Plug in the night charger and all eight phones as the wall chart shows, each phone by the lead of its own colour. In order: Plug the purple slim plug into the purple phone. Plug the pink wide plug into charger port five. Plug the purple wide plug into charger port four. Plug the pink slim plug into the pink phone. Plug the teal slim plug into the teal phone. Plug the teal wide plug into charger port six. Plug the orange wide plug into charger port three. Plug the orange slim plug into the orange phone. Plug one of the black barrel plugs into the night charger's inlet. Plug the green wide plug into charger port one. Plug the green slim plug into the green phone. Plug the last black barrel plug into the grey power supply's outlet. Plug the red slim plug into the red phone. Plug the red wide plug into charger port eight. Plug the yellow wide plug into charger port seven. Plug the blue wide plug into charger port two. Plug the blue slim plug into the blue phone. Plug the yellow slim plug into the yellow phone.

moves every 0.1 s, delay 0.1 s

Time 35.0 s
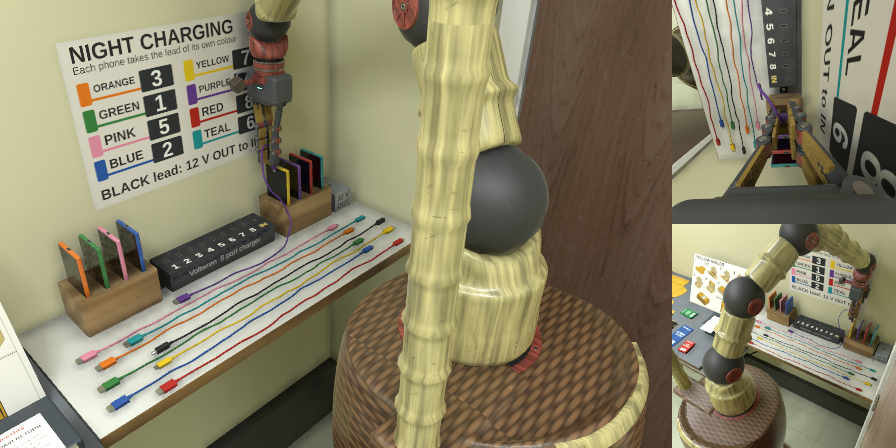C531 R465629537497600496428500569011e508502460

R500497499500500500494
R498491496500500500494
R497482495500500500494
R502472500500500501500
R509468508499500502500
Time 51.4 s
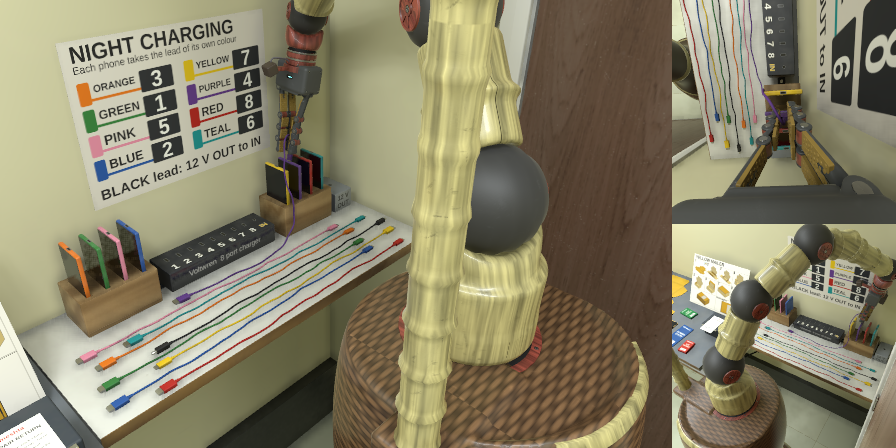C531 R474627546484598488428497570011e517506468

R502503493
R501503494
R501503496
R501503497
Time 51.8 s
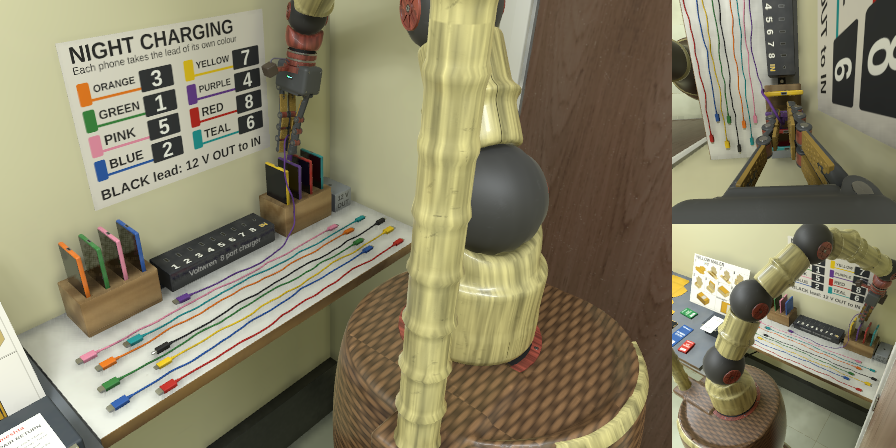C531 R474627545484598489428496570011e517505467

hold
R501504497
hold
R501503495
R501503494
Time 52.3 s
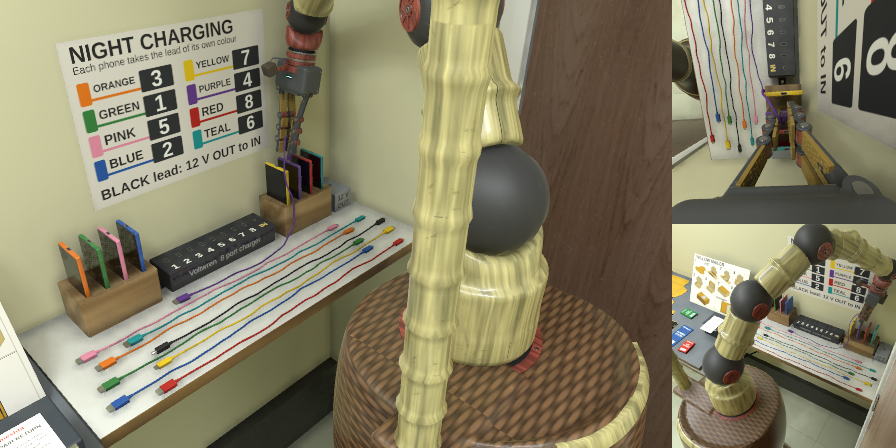C531 R474627545484598488428497570011e516506468

R500503494
R500503493
R499504493
R499503493
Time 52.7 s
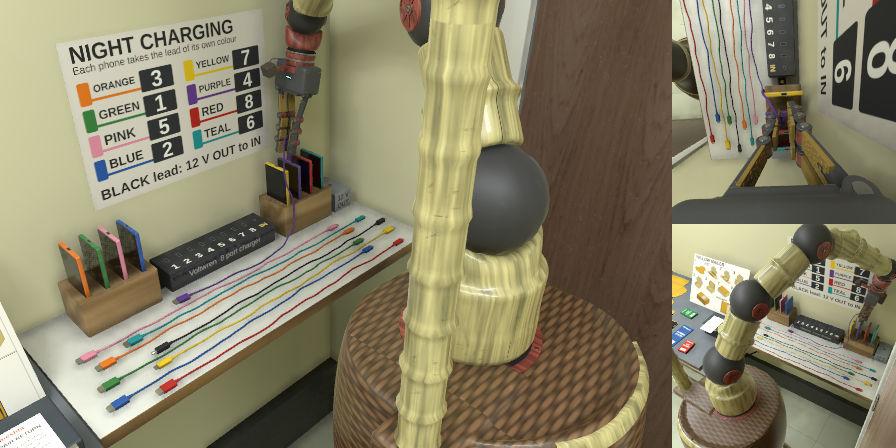C531 R474627545485598489428497570011e516505467

R498503492
R498503493
R498504494
R498503496
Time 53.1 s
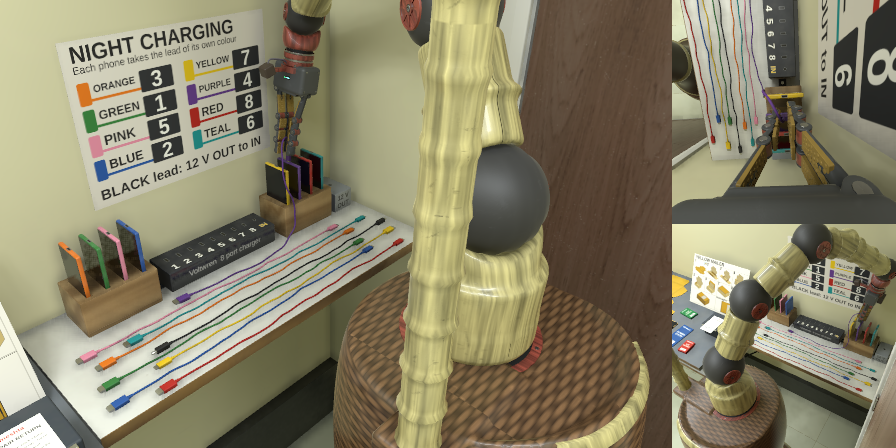C531 R473627544485598489428497570011e516505467

R498503497
R497503497
R497503498
R498503499
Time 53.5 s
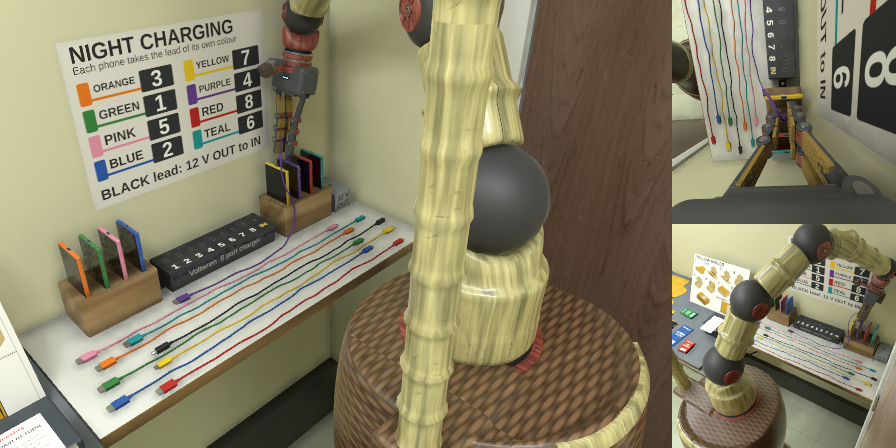C531 R472627544485598488428498570011e515506467

R500503498
hold
hold
hold
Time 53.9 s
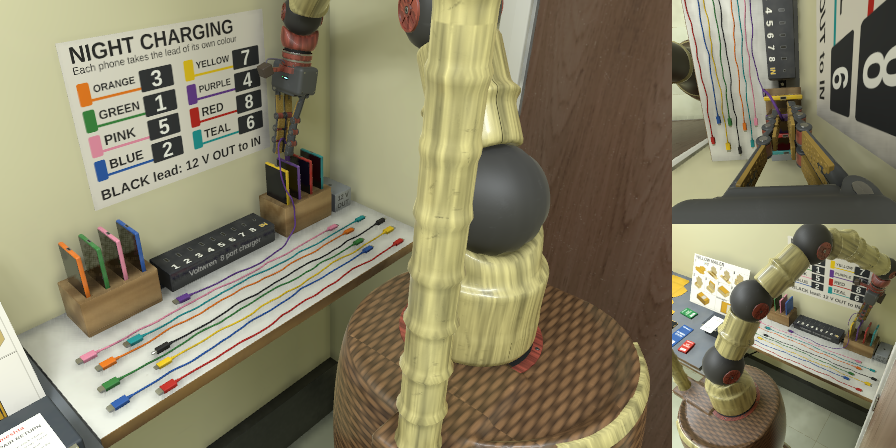C531 R472627544485598487428498570011e515506468

hold
hold
R500502498
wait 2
R500502499
R500503500
R499502501
R499502501
R498502501
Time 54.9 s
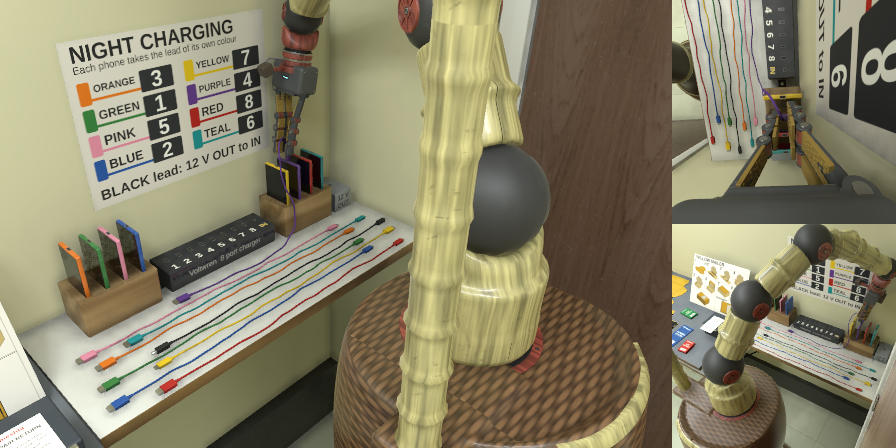C531 R472627545485598487428498570011e515507469

hold
R498502501
R498502503
R499502503
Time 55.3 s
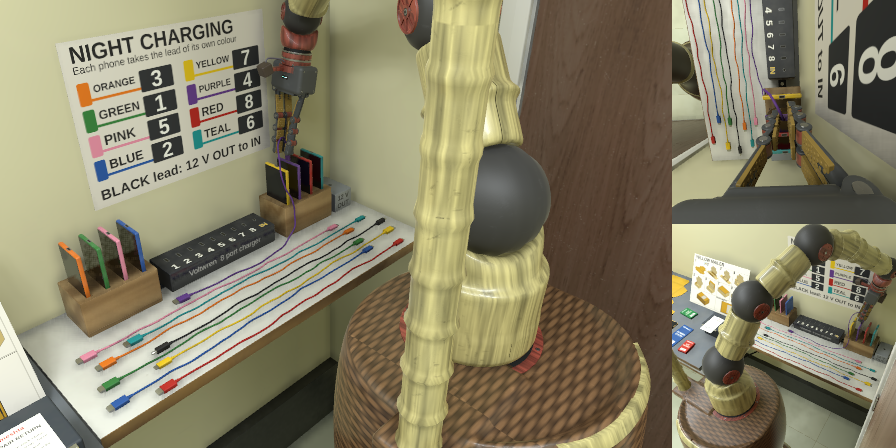C531 R472627545486598486428499570011e515508469

R499502503
R499502504
R500502504
hold
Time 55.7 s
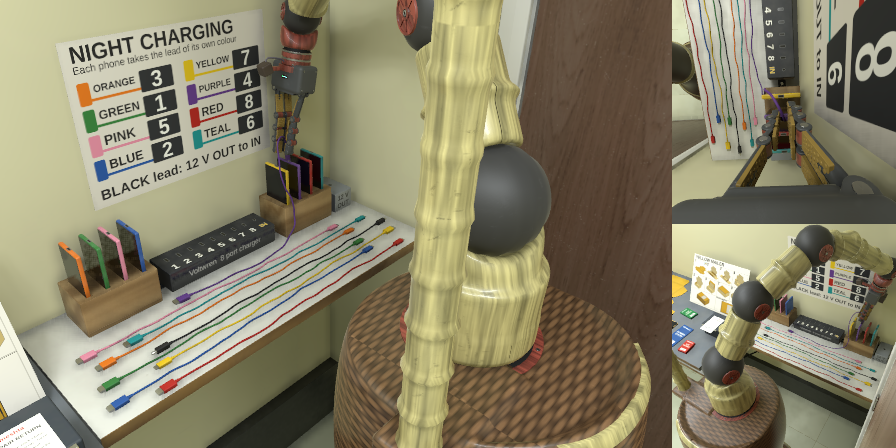C531 R472627546486598486428500570011e514509470

R501501501
R501501499
R501501498
R501501497
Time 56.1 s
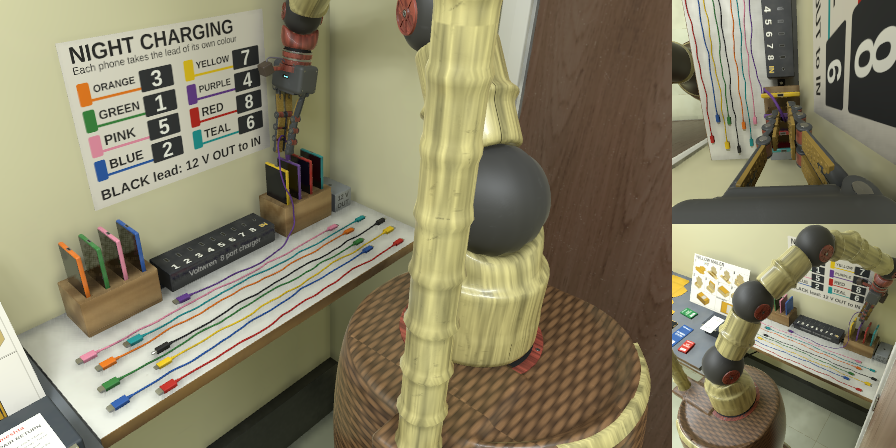C531 R472627546485598486428499570011e515508470

R502501496
hold
R501502497
hold
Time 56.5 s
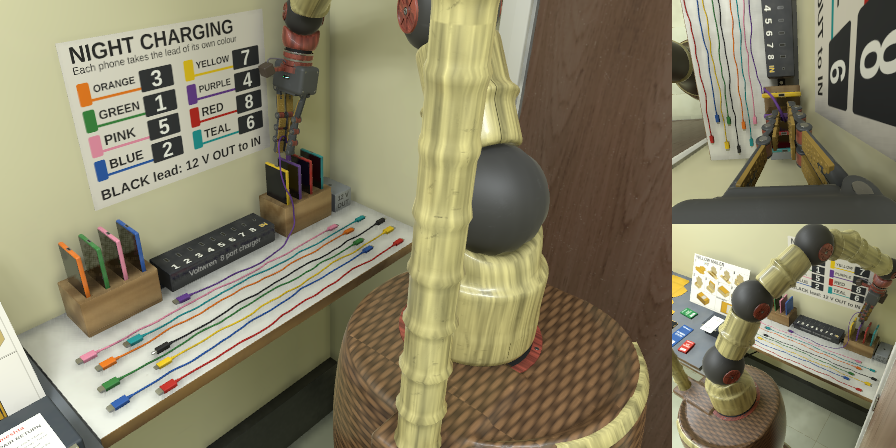C531 R473627546485598487428498570011e515507469

R500502498
R500503498
hold
hold
R500502497
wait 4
R500497498
R500496498
hold
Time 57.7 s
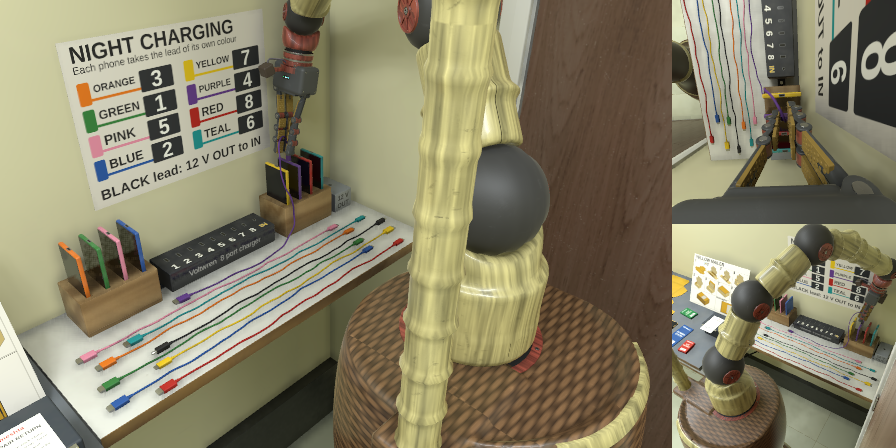C531 R473627546485598487428498570011e515507469

hold
hold
hold
hold
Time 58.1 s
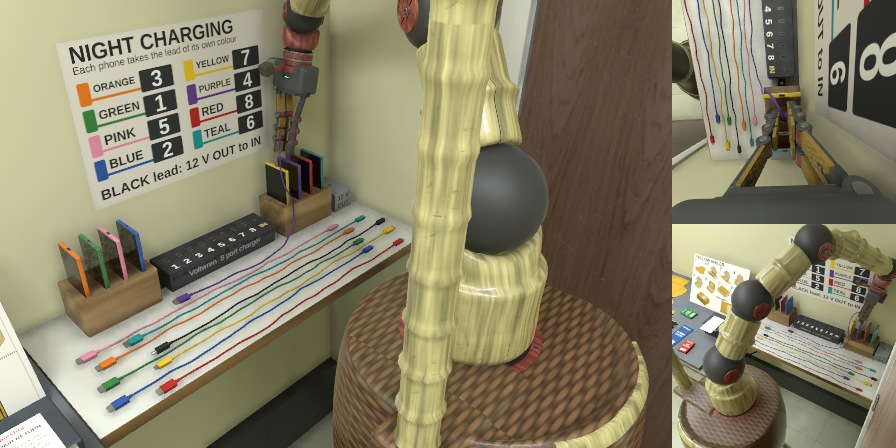C531 R473627546485598487428498570011e516506468

R500500499
R500503498
R500505498
R500506498
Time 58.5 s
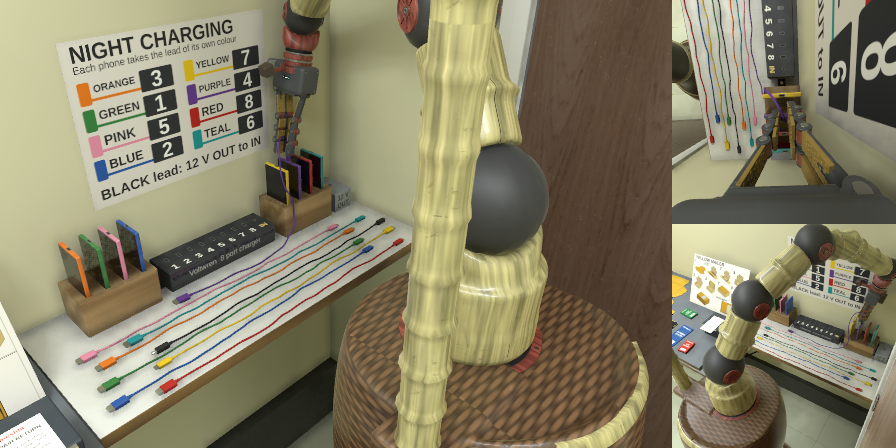C531 R473627546485598487428498570011e515507469

R500507498
hold
hold
R500507498
R500507498500500500514
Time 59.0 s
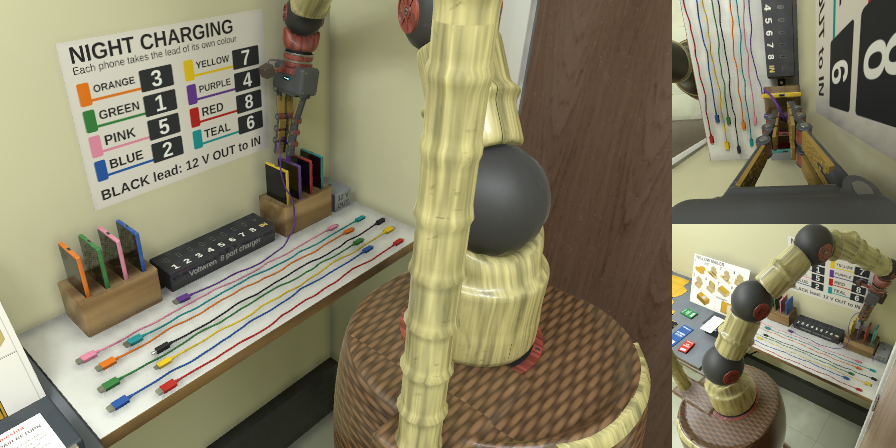C531 R473628546485598487428498570011e515507469

R500504498500500500506
R500501498500500500510
R500500498
R500500498
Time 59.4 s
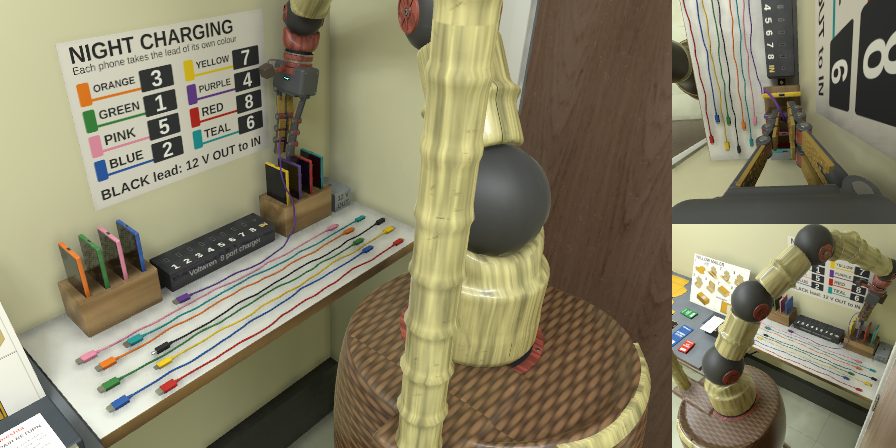C531 R473628546485598487428498570011e515508469

hold
hold
hold
R500495498
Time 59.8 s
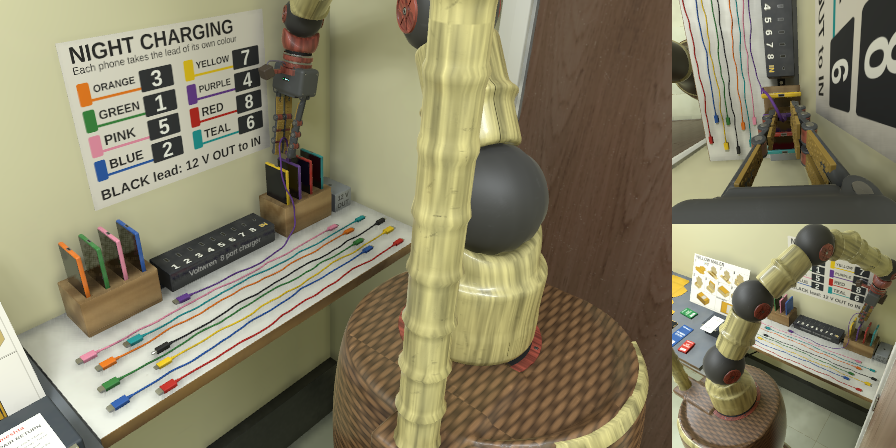C531 R473628546485598487428498570021e515507469

R499482498
R499467496
R499453491
R502451483
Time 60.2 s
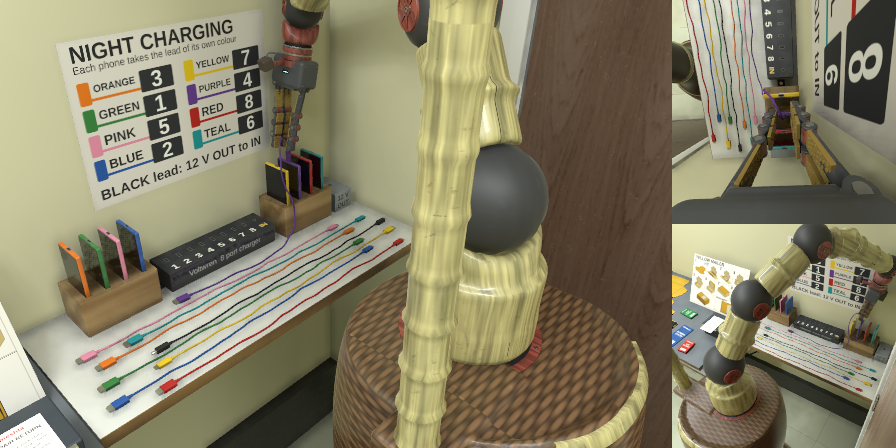C531 R472622546485598487428498570021e516504467

R507463469
R513482454
R514497444
R510501443499500499506
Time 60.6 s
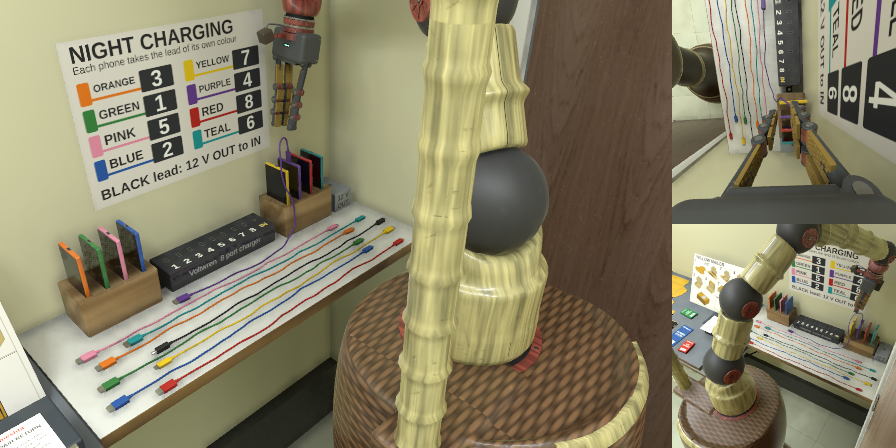C531 R475609534485598488428498570021e520493454

R500504444500500499500
R489505445500500498500
R477506448501500498500
R469507452501500497500
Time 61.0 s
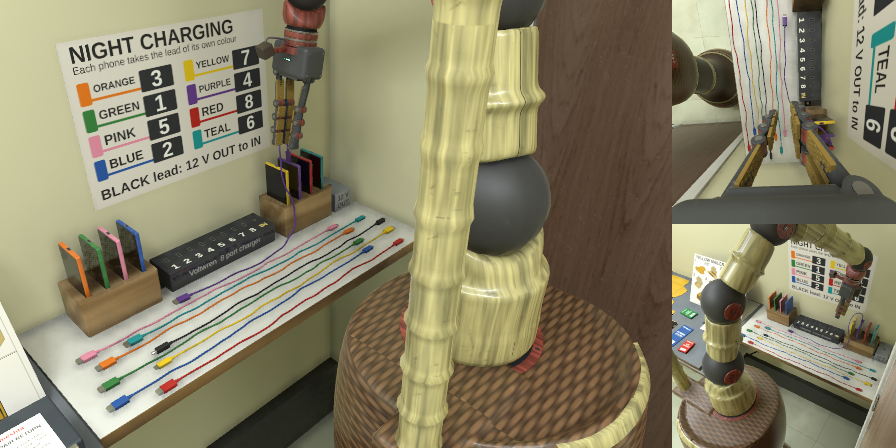C531 R476610512486598489428498570021e522484440

R464508455502500497500
R463508457502500497500
R462507457502500498500
R463508457501500498500
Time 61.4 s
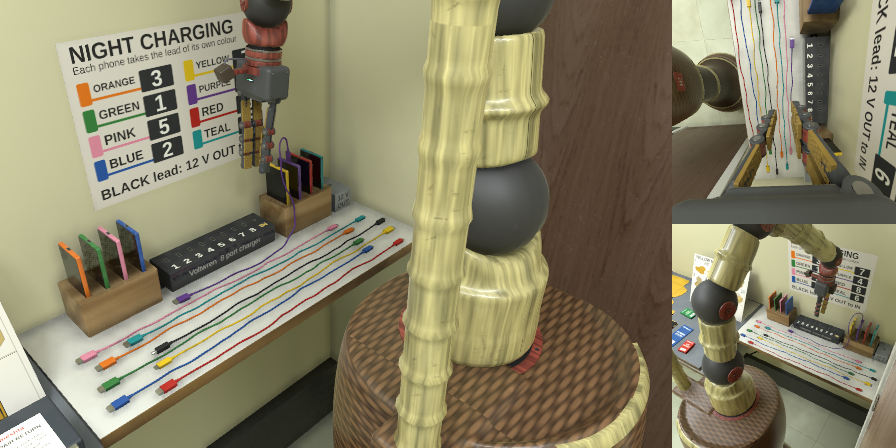C531 R462614493491599492429499570026e517482430

R462508458501500498500
R462508459502500498500
R462508459502500499500
R463508458502500499500
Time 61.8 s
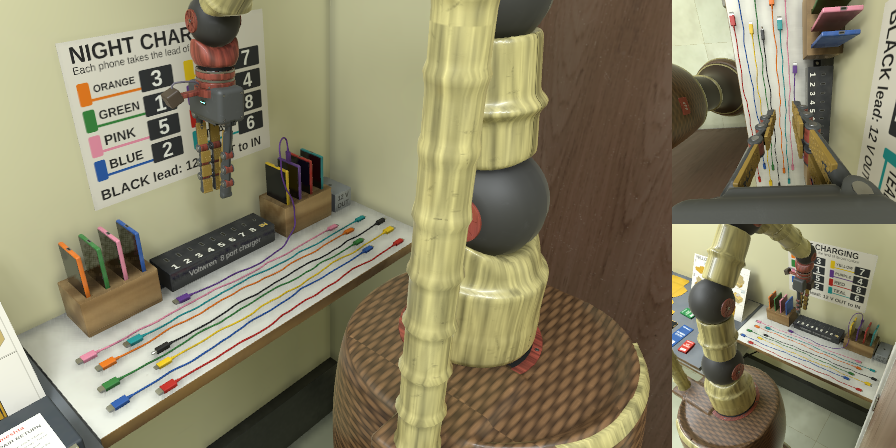C531 R446618476495600495429500570027e510482424

R463507458501500498500
R462507459501500498500
R463507461501500499500
R467507464502500499500
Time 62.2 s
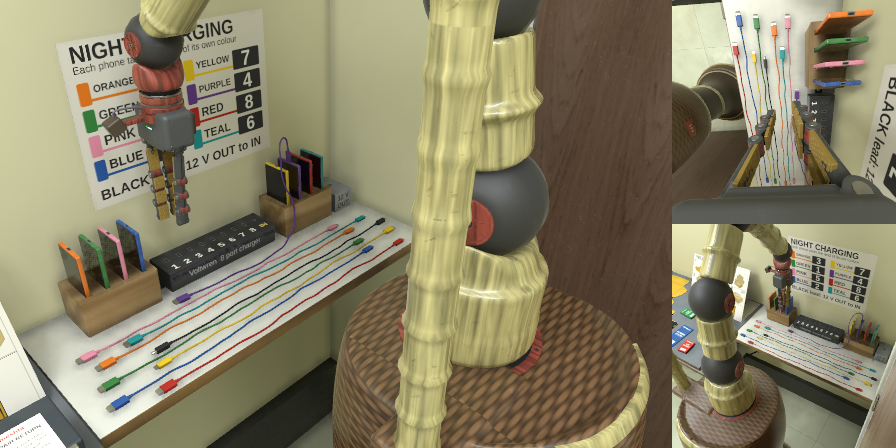C531 R430621459499600498429500570027e500485418

R474505471
R483503480500500500500
R492500491
hold
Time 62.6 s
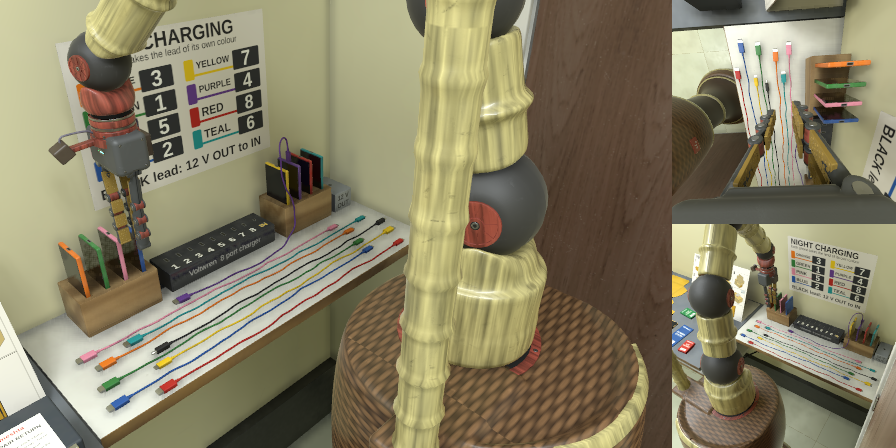C531 R419625447501600500428500570027e493487414

R502498500500500500500
hold
hold
hold
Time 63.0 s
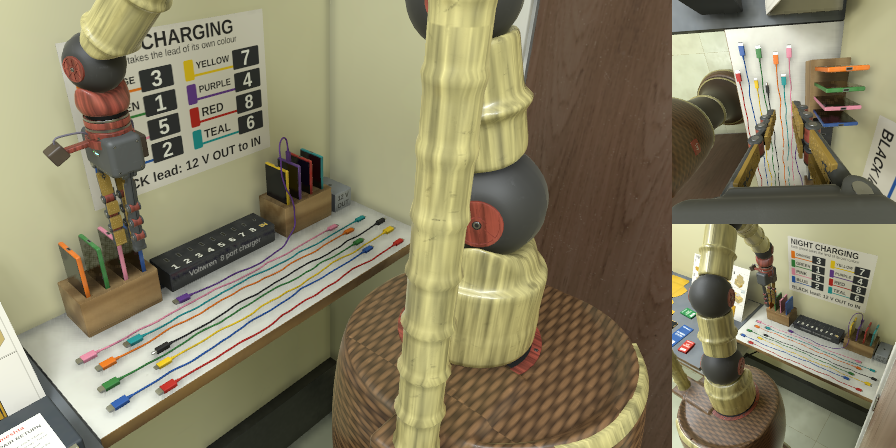C531 R418624446501600500429500570027e492488414

hold
hold
R504498501
hold
hold
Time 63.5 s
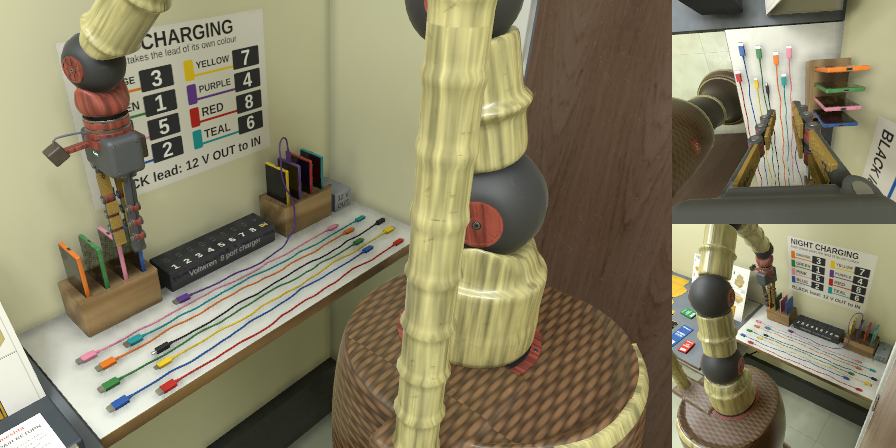C531 R418624446501600500428500570027e492488414

hold
R494510496500500501496
R487524491
R480537487
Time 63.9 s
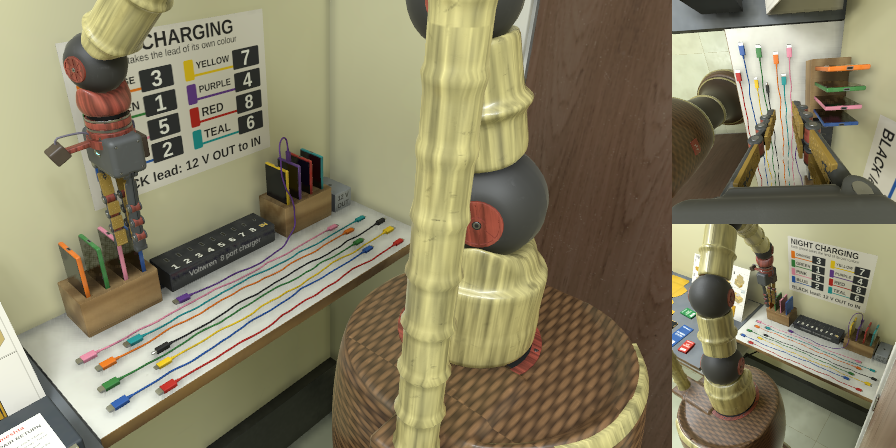C531 R418625446500600500428500570027e492488414

R475541486500499500506
R475544486
R478545486500500502514
R484542489500500502500
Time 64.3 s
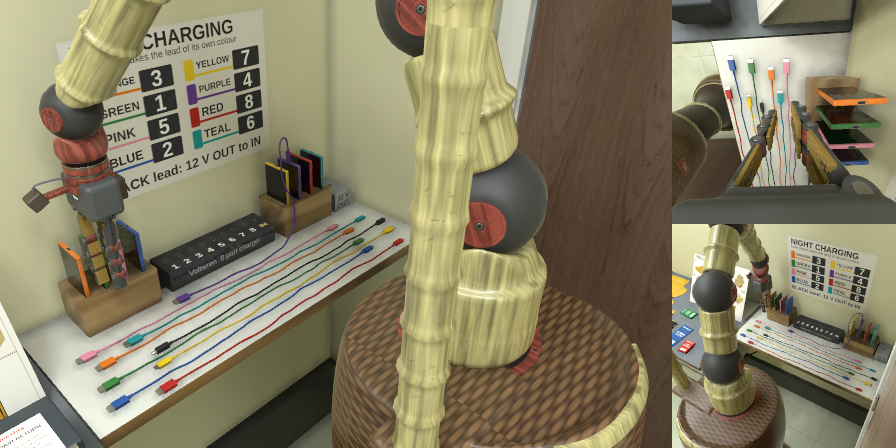C531 R408642440502600500428501569023e478499415

R489538493
R495532497
R499526499500500502503
R501514500
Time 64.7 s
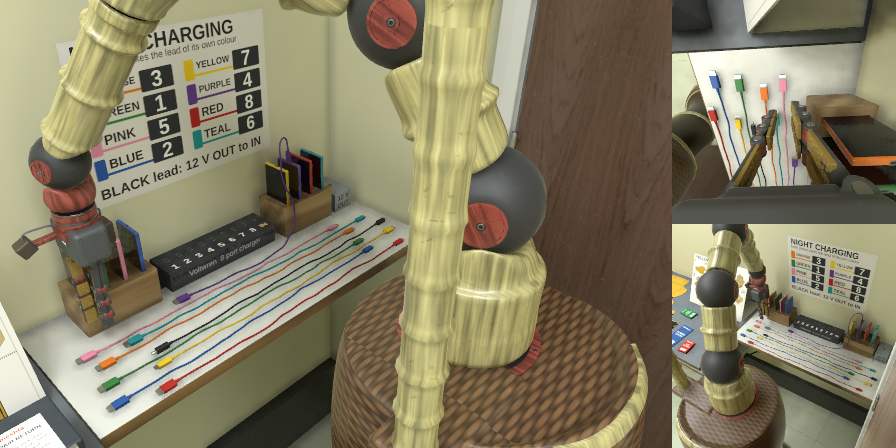C531 R402659437501600500428501569024e468510416

R502504500500500501494
hold
hold
hold
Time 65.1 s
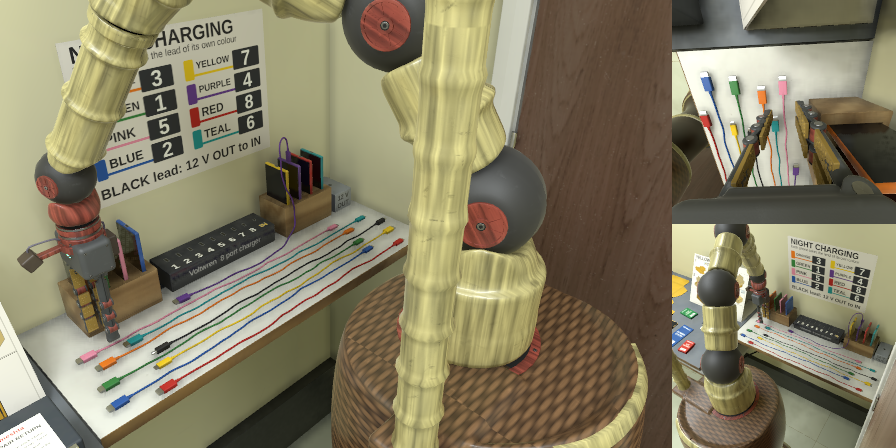C531 R403663437500600500428500569037e466512417

hold
hold
hold
hold
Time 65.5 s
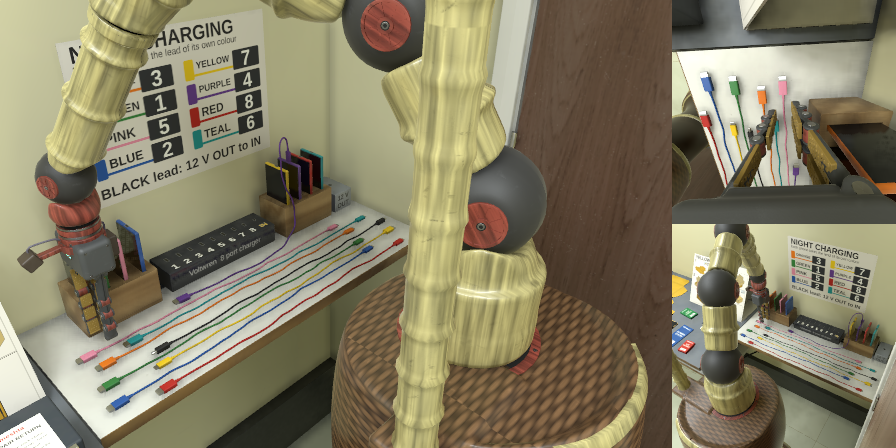C531 R402663437500600500428500569023e466512417

R496504495
R491509490500499500500
R490512488
R492511491500498500500
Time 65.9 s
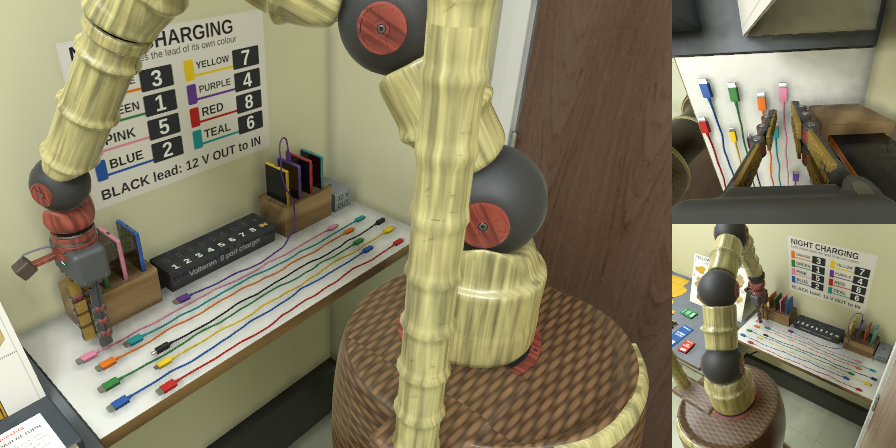C531 R400666435500600500427500569023e464514416

R497510496
R500509499
R502508500
R501506500
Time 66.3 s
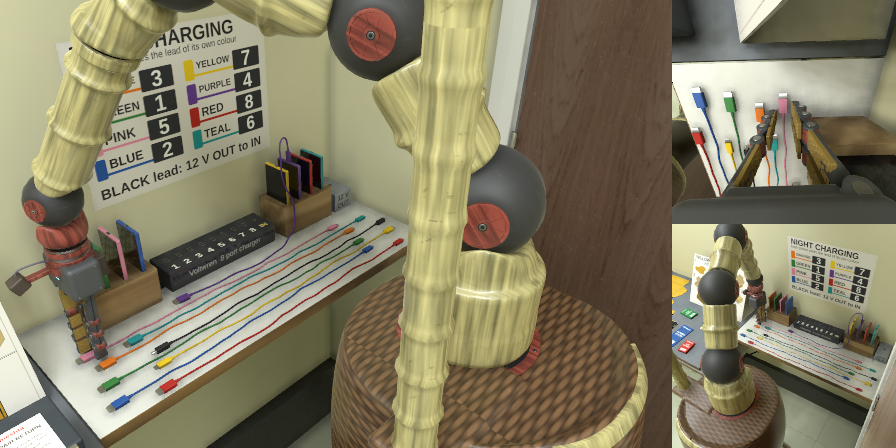C531 R398671433500600500426500568023e461518415

hold
R501502500
hold
hold
R501502500500500500490
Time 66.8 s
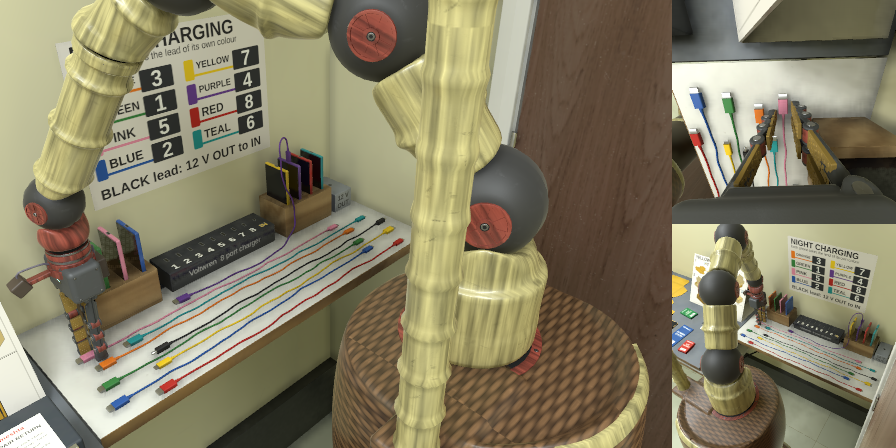C531 R398672433500600500426500568023e460519415

hold
hold
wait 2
R502502499
hold
